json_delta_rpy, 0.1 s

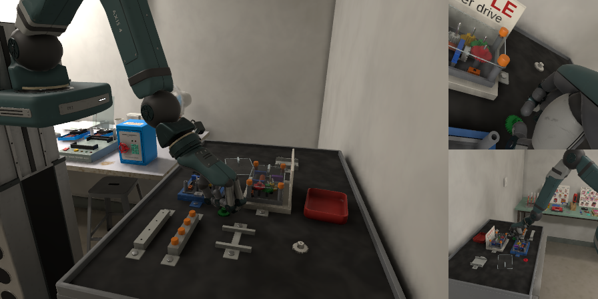R 600 -171 7, 13 6 -99, 89 -45 9, 4, tips 18 33 106, 18 61 108, 7 44 73. Base. Camera 711 -655 315, -21 92 -33, 97 23 1

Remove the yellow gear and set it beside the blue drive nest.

{"arm": {"position": {"x": -1.4, "y": 2.4, "z": 8.1}, "rotation": {"roll": -1.0, "pitch": 0.8, "yaw": 1.8}}}
